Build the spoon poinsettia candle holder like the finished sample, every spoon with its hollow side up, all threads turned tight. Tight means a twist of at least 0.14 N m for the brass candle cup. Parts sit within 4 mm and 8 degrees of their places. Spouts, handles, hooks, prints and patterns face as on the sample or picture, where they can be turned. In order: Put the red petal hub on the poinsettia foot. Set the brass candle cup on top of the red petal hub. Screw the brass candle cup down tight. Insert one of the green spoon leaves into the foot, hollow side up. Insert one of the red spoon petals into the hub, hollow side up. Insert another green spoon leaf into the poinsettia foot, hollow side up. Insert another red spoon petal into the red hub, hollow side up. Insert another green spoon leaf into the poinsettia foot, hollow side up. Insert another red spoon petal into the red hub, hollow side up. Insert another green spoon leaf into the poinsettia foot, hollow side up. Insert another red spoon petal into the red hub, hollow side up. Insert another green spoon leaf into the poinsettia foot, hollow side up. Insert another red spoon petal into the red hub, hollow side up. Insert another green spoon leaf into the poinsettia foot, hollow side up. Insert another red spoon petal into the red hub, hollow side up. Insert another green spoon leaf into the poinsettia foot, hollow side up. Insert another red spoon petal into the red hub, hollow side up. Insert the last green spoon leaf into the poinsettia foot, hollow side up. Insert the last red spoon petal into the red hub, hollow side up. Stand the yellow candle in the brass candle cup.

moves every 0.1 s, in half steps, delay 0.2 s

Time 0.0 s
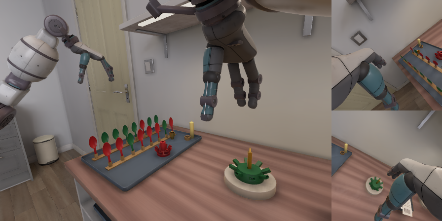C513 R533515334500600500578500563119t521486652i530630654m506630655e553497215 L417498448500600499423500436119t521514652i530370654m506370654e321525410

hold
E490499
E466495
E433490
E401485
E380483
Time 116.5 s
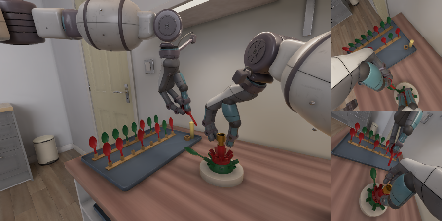C513 R540547366500600500452500588039t521528653i534587654m509588654e568526238 L514526387543586472562449440000t521451653i534439655m509436654e395454381

hold
R500500500500502500500
R500498500500508500500
R500498500500516500500
R500498500500528500500
R500498500500538500500
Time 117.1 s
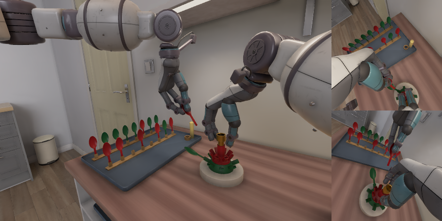C513 R540547366500600500457500591039t521528653i534587654m509588654e568526238 L514526387543586472562449440000t521451653i534439655m509436654e395454381

R500498500500546500500
R500498500500550500500
R500498500500552500500e501502496
R500496500500552500500
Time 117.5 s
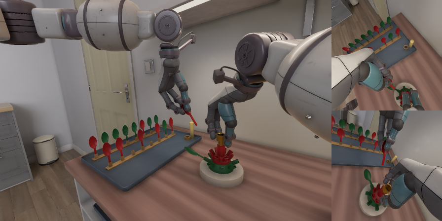C513 R540546366500600500484500599039t521528653i534587654m509588654e569527236 L514526387543586472562449440000t521451653i534439655m509436654e395454381

R500496500502546499500 Lt503482493
R498498501501538497500
R498500501499528498500
R500500500500518500500
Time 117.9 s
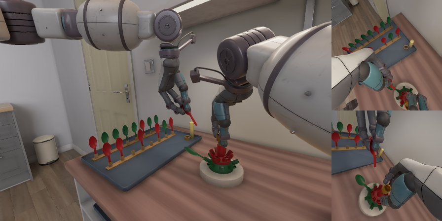C513 R540546366500600501523499597039t521528653i534587654m509588654e568528236 L514526387543586472562449440000t521450653i534439655m509435654e395454381

R500500500500508500500
hold
hold
hold
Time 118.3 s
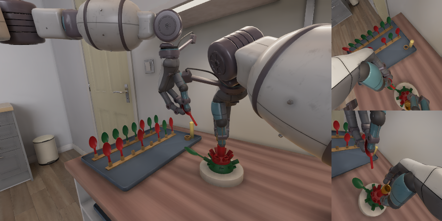C513 R540546366500600501531499595039t521528653i534587654m509588654e567529237 L514526387543586472562449440000t521450653i534439655m509435654e395454381

Rt500504500i500497500m500497500
R499500503t500507500i500494500m500493500
Rt500510500i500491500m500491500
Rt500505500i500494500m500495500
Rt500504500i500496500m500495500
Rt501505498m500498499
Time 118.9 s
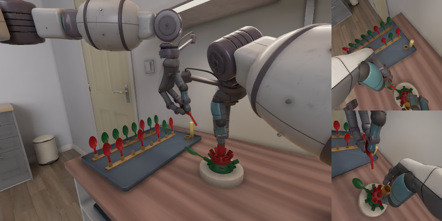C513 R540546366500600500531500595026t521535653i534581654m509581654e567529238 L514526387543586472562449440000t521450653i534439655m509435654e395454381

Rt502516495i499493498m500493497
Rt503524492i498488496m499489495
R500500500
Rt502524492i498488496m499489496
Rt502524492i498487496
hold
Ri498488496m500490496
hold
R500498500t502523492m500491496
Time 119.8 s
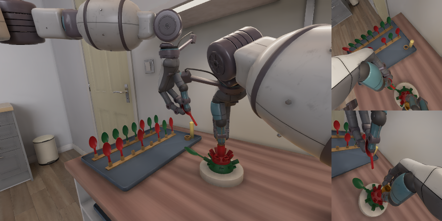C513 R540546366500600500531500595017t521540653i534577654m508576654e567529238 L514526387543586472562449440000t521450653i534439655m509435654e395454381

R500488500
R500476500
R500476500500488500500t503525492m500490496
R500478500500472500500
R499484498500460500500t503523492
R499486498502452499500t502521493i498489497m500490496e513482487
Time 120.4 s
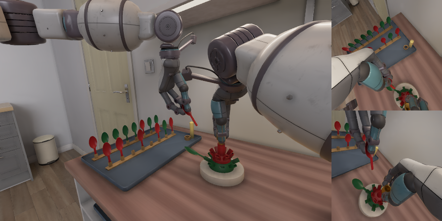C513 R540544366500600500528500596017t521540653i534577654m509577654e567528238 L515527387543586472562449440000t521450653i534439655m509435654e395454381

R499480498502448499500t502519494i498490497m500491496
R499482498501448502500t502517494m499492496
R499486498501448502500t501516495i498491497
R499490498501450502500t501514496m500493497
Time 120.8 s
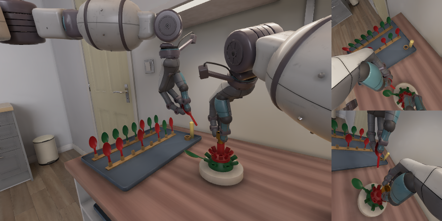C513 R540543366501600500490500599017t521540653i534578655m509577655e569524236 L514526387543586472562449440000t521450653i534439655m509435654e395454381

R497488499501460502500
R497488499500470500500
R497488499500484500500i499492497
R499490498
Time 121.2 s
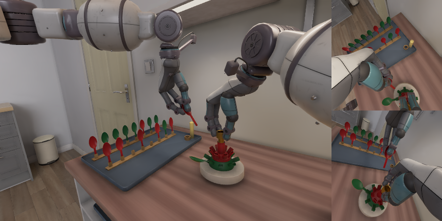C513 R540543366500600500458500591018t521539653i534578654m509577654e569523239 L515526387543586472562449440000t521450653i534439655m509435654e395454381

R499500498
R499508498
R499512498 Lt504483493i497511495
R499508498
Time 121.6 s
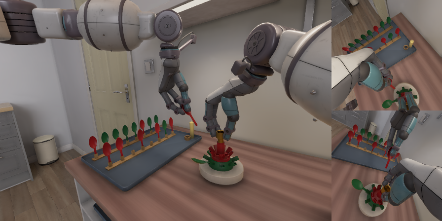C513 R540544366500600500454500589018t521539653i534578654m509577654e568524239 L514526387543586472562449440000t521450653i534439655m509435654e395454381

R499502498
R499502498t502516495m499493497
hold
R499502498t503517495i498492498m499492497
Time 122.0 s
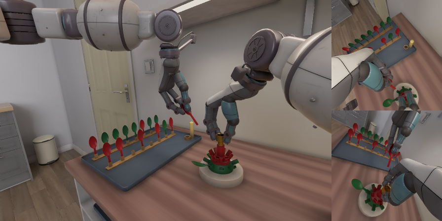C513 R540546366500600500454500589018t521539653i534577654m509577654e568525238 L514526387543586472562449440000t522451652i535440654m509436654e395454381

R499510498t502513496i499493498m500494497
Rt501504499i500498499m500498499
Rt500499500i501500500m500501500
R500508500i500501500
Rt500499500m500501500
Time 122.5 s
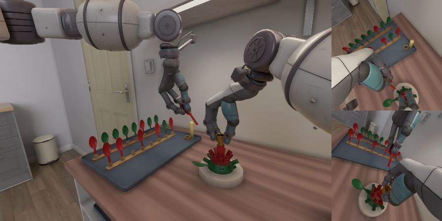C513 R540546366500600500454500589018t521539653i534578654m509577654e568525238 L514526387543586472562449440000t522451652i535440654m509436654e395454381

Rt500499500i499501500m500501500
Rt500497500i500503500m500503500
Rt501492500i500508500m500508500
Rt501492500i500510500m500509500
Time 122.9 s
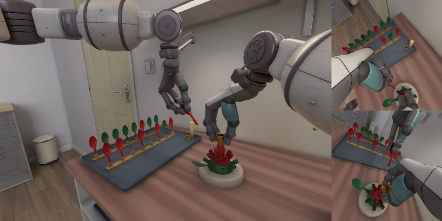C513 R540547366500600500454500589022t520537653i534579654m509579654e568525238 L514526387543586472562449440000t522451652i535440654m509436654e395454381

Ri499506500m500506500
Ri499501500
hold
hold
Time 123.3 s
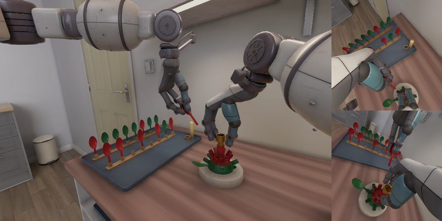C513 R540547366500600500454500589038t521529653i534589654m509588654e568526238 L514526387543586472562449440000t522451652i535440654m509436654e395454381

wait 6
R500500500500506500500
R500498500500516500500
R500498500500528500500
R500498500500536500500e508500485
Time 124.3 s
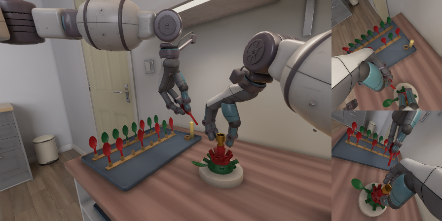C513 R540547366500600500457500590039t521529653i533587654m509588654e568526238 L514526387543586472562449440000t522451652i535440654m509436654e395454381

R500498500500544500500
R500496500502550499500
R500496500502552499500
R500498500500550500500
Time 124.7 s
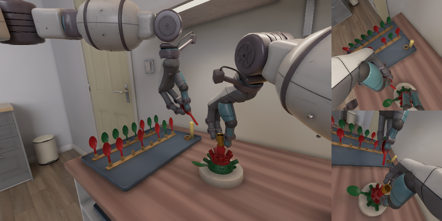C513 R540546366500600500485500599039t521529653i533587654m509588654e569526236 L514526387543586472562449440000t522451652i535440654m509436654e395454381

R498498501500544500500
R498498501499538498500
R500498500499528498500
R500498500499518498500
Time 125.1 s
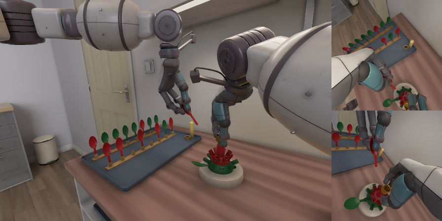C513 R540546366499600500520500598039t521529653i533587654m509588654e568528236 L514526387543586472562449440000t522451652i535440654m509436654e395454381

R500500500500508500500
hold
hold
hold
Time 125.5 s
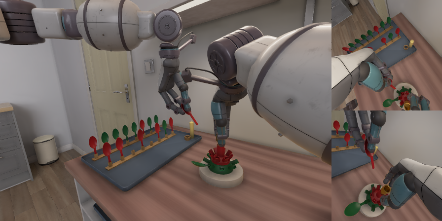C513 R540546366500600500531500595039t521529653i533587654m509588654e567529238 L514526387543586472562449440000t522451652i535440654m509436654e395454381

R497500499t500504500i500499500m500497500
R496502499t500507500i500495500m500494500
Rt500510500i500492500m500491500
Rt500504500i500490500m500491500
Rt500503500i500497500m500496500
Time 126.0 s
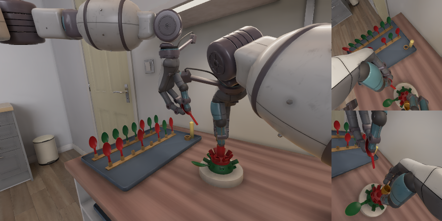C513 R540546366500600500531500595027t521535653i533583654m509582654e567529238 L514526387543586472562449440000t522451652i535440654m509436654e395454381

Rt500498500i500497500m500497500
Rt501509498i500497499m500497499 Lt505482494i496510495
Rt502519495i499492498m500492497
Rt503526491i498489496m500489495
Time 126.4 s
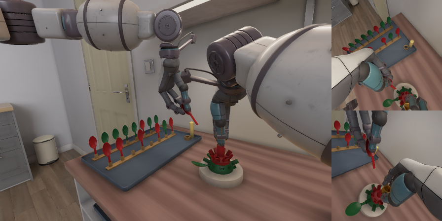C513 R540546366500600500531500595020t521537653i534578654m509577654e567529238 L514526387543586472562449440000t522451652i535440654m509436654e395454381

Ri498489496
Rt502525491i498487496m499488495
Rt502526491
Rt503528490i498485496m499487495
Rt503529489i498485495m499487494
R500496500t503527491i498487496m500488495
R500486500t503525491i498488496m500489495
R500476500t502523493i498489497m500490496
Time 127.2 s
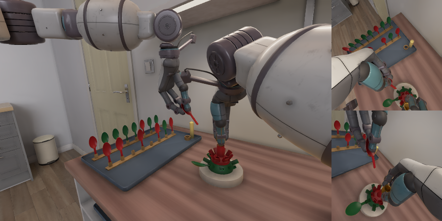C513 R540546366500600500531500595016t521539653i534577654m508575654e567529238 L514526387543586472562449440000t522450653i535439654m509435654e395454381

R498476501500488500500t502520494i498490497m499491496e509480501
R498478501500474500500t502518494i498490497m499491496
R501484497502460499500t501516495i498491497m500492497
R501480497502452499500t501514496i499492497m500493497
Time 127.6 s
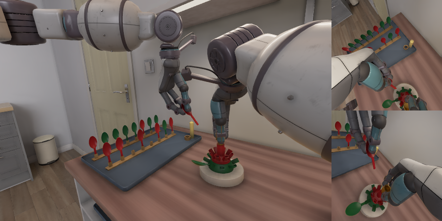C513 R540544366500600500528500596017t522539653i534578655m509576654e568528238 L515527387543586472562449440000t522450653i535439654m509435654e395454381

R502482499500450500500t500513496m500494497
R500484500500450500500t501512496i499493498
R499488498501450502500
R500486500501452502500t501513496
